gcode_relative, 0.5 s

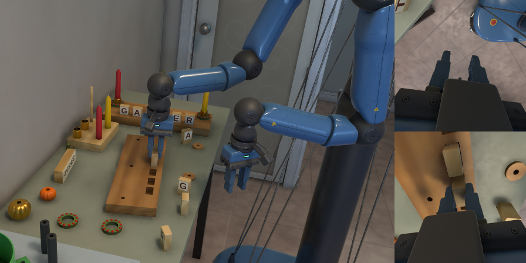R 514 -28 74, 0 1 -100, -98 19 0, 19. L 319 195 102, 1 0 -100, -95 -31 0, 33. Base. Camera 685 1208 803, -21 -86 -46, -98 18 11

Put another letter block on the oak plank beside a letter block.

T1 G91 G1 X0.1 Y0.0 Z-10.2 A0.0 B0.0 C0.0 S32.5
